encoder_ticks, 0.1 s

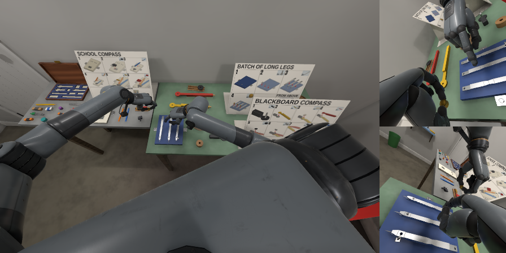R joints 1 34 -34 116 31 -54 -2, 471 -103 69, 3 6 -100, 72 69 6, 0, tips 35 77 94, 30 110 121, 6 40 65, -13 37 60. L joints 58 37 -71 79 94 -41 -49, 612 12 96, 13 -5 -99, -8 99 -6, 2, tips 16 -33 107, 25 -58 109, 6 -45 63, -14 -43 57. Torso joints 740. Base. Head -24 61. Camera 110 -26 696, 44 -19 -88, -40 -92 0
2055,2440,1657,3371,2400,1429,2022,0,35,77,94,30,110,121,6,40,65,-13,37,60,2704,2471,1243,2945,3114,1584,1494,2,16,-33,107,25,-58,109,6,-45,63,-14,-43,57,740,0,0,2048,1779,2747

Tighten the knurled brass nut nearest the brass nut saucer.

2055,2440,1657,3371,2401,1429,2021,0,35,75,97,29,110,121,6,40,65,-13,37,60,2704,2472,1243,2946,3114,1585,1495,0,18,-38,105,24,-52,106,6,-45,63,-13,-43,57,740,0,0,2048,1779,2747
